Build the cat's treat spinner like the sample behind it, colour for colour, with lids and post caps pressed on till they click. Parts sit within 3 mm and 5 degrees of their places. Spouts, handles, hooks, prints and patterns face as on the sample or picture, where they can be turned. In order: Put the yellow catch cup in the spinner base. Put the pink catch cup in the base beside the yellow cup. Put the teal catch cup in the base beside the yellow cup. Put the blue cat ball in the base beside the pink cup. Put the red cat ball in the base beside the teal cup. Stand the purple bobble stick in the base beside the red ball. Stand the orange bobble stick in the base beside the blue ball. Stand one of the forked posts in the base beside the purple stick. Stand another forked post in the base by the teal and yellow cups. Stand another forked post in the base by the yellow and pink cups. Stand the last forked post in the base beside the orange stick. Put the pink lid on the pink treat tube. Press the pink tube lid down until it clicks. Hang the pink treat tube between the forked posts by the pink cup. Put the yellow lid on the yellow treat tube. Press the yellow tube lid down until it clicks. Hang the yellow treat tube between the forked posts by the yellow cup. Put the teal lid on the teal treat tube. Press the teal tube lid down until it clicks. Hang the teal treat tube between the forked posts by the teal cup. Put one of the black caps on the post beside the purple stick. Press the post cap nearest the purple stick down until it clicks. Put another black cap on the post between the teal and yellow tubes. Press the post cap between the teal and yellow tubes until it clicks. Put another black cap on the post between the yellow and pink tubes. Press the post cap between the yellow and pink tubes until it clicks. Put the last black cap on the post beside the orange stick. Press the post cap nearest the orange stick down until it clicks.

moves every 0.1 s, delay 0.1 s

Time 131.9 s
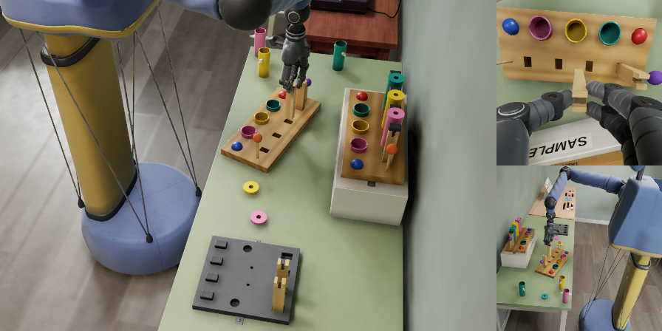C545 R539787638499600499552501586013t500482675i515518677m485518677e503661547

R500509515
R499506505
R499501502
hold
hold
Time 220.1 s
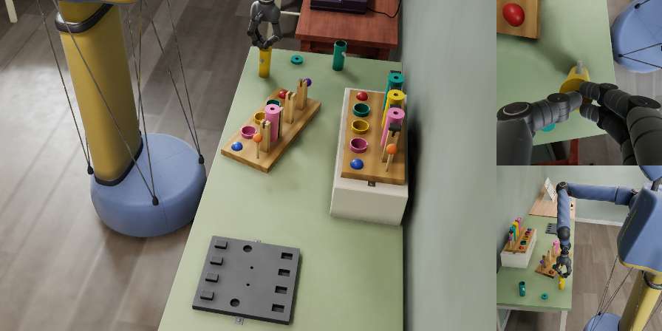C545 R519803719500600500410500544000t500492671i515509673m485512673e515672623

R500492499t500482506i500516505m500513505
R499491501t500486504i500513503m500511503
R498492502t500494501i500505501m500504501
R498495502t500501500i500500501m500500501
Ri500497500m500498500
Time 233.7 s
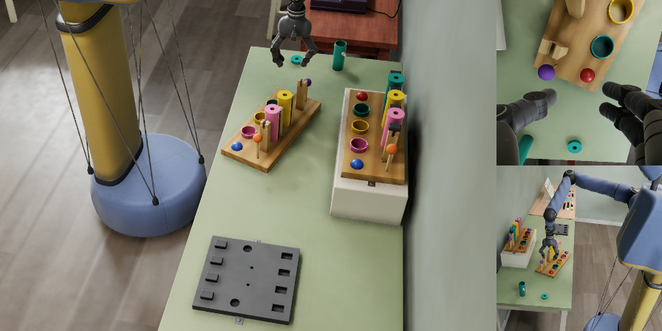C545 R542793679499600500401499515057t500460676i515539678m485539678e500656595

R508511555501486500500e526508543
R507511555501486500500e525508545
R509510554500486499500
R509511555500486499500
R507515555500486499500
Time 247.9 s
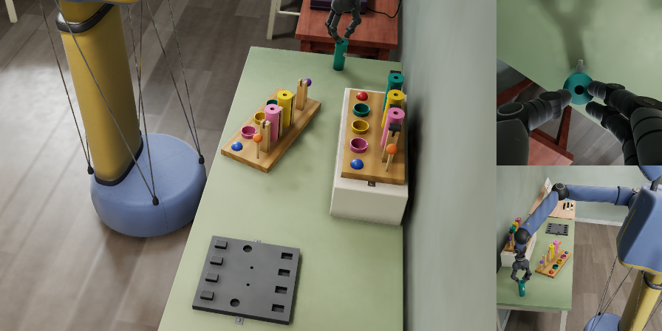C545 R592800731501600499408500461019t500479677i515520678m485520678e526663661

hold
hold
hold
hold
hold
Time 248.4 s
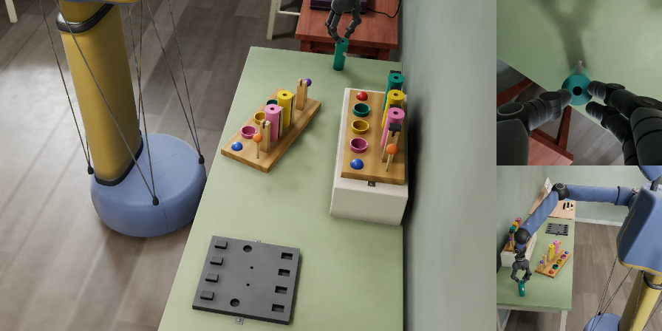C545 R592800731501600499408500461019t500479677i515520678m485520678e526663661

hold
hold
hold
hold
hold
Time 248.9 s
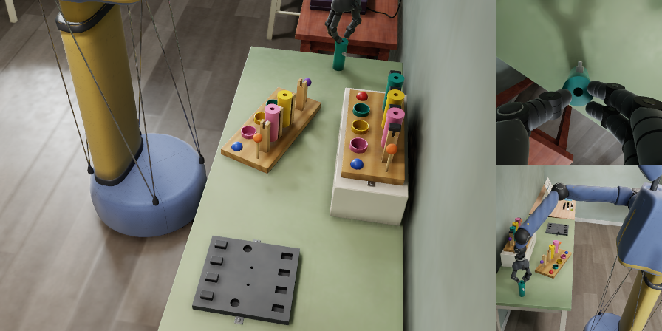C545 R592800731501600499408500461019t500479677i515520678m485520678e526663661

hold
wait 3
Rt500494499i500506500m500506500
Rt500485499i500515500m500515500
Rt500481499i500519500m500519500
Rt500486500
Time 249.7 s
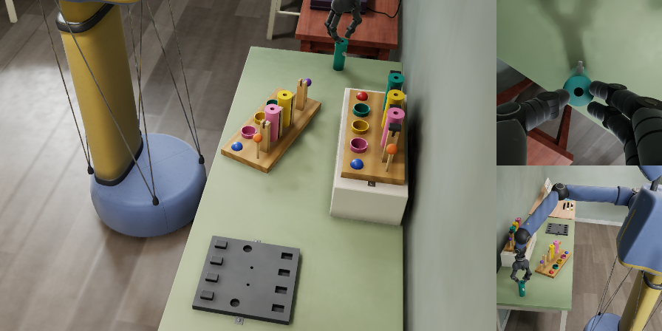C545 R592800731501600499408500461029t500473677i515525678m485525678e526663661

hold
hold
R499500501
R500504501
R501508502
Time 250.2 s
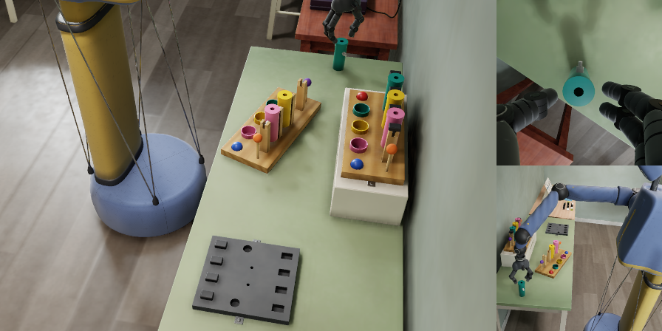C545 R592800731501600499408500461057t500460676i515539678m485539678e526664661

R501510502500501500500
R500510502
R500509501
R499506501
hold
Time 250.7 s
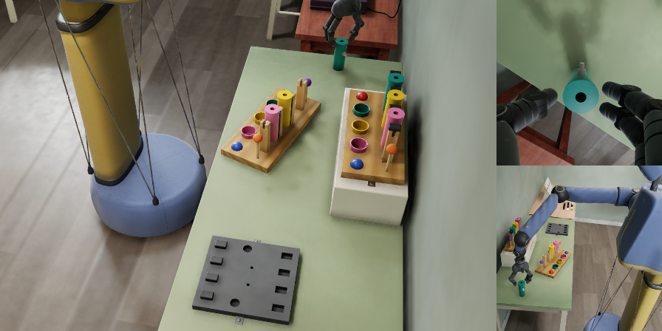C545 R593805731500600499407500462057t500460676i515539678m485539678e526668663

hold
hold
Rt500507500i500493500m500493500
R500499500t500512500i500488500m500488500
Rt500512500i500488500m500488500
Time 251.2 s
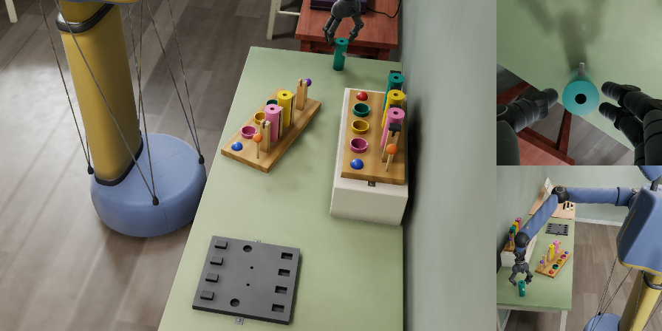C545 R593806732500600499407500462051t500463677i515537678m485537678e526668663

Rt500502500i500498500m500498500
Rt500510497i500493498m500494498
Rt500520492i500485495m500486495
Rt500527489i500479493m500480493
Ri500479493m500481494
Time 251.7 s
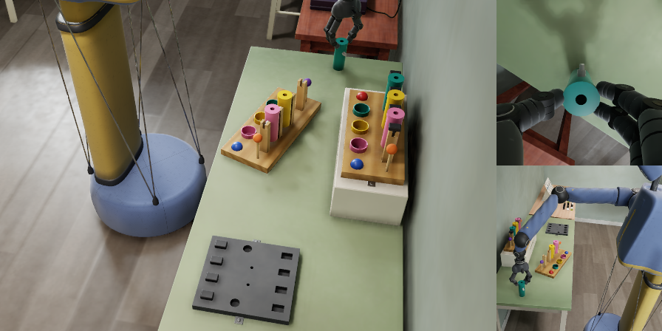C545 R593806731500600499407500462037t500470676i515531678m485530677e526668663

Rt500526491i500477493m500479494
hold
hold
R499493501m500480494
R499486501
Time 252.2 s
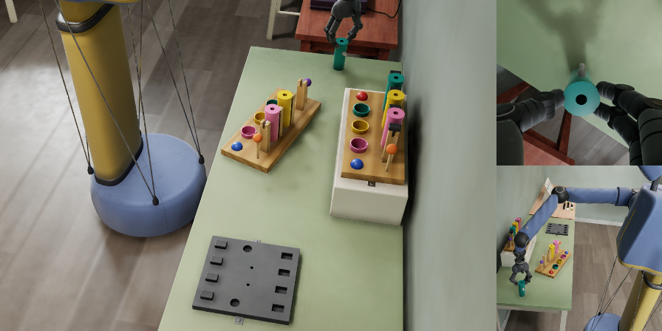C545 R593806731500600499407500462036t500471676i515531678m485529677e526668663

R498479499
R496476496500501500500
R491470486500505500500
R485465475501508500500
R479463466501511501500e491476454
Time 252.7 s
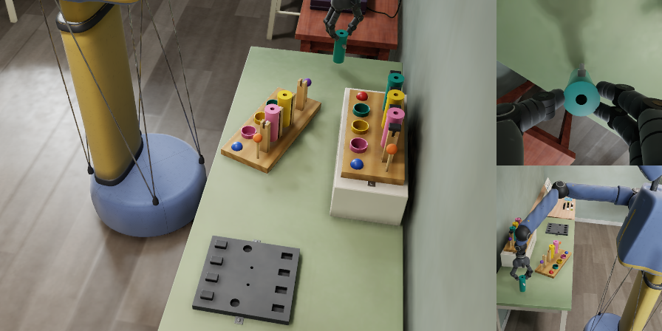C545 R590792726501600499405501468036t500471676i515531678m485529677e524658652

R477463462501513501500
R475465461501514501500
R475466459501515501500
R475467459501515502500
R475468459500514502500
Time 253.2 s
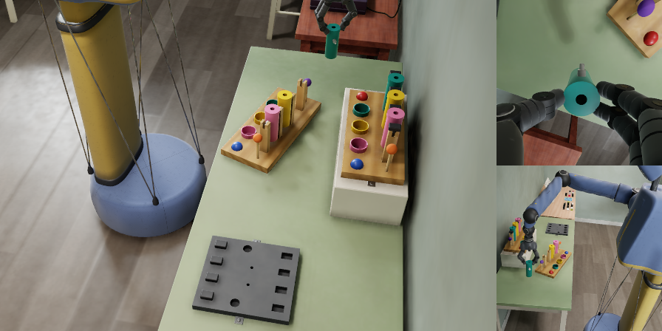C545 R578774705501600501400501492036t500471676i515531678m485529677e516647625

R474468459500514502500e477482454
R474467459501514501500e475480456
R474467459501515501500e473467462
R474467459500515502500e472467465
R475467459500514502500e470476463
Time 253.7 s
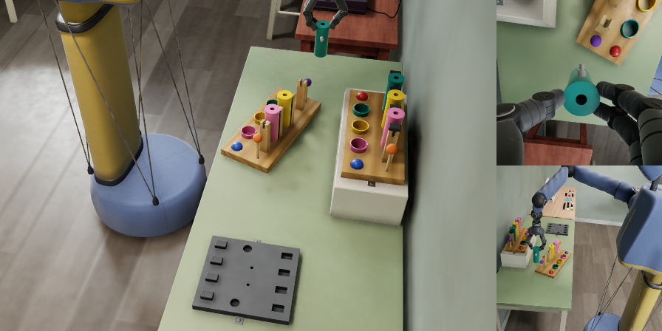C545 R566760686501600502401501515036t500471676i515531678m485529677e505637606

R475469459501514502500e467486459
R474472457501514501500e464489458
R473477456501515501500e463493459
R473495457501514501500e466504462
R475513459500514501500e471514466
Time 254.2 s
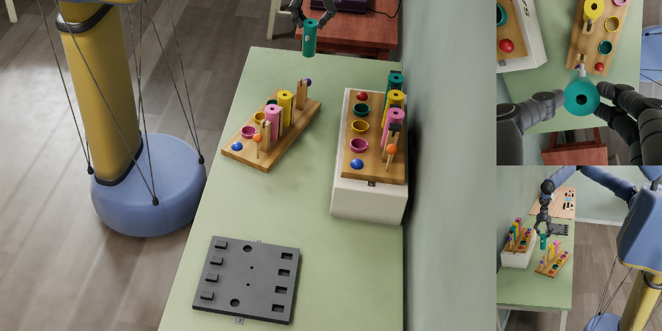C545 R552746663501600504408499540036t500471676i515531678m485529677e486627585

R480534468500511502500e481525474
R487546479500508501500e491531483
R492554488e499535490
R495554493e503534495
R496548497e503537496
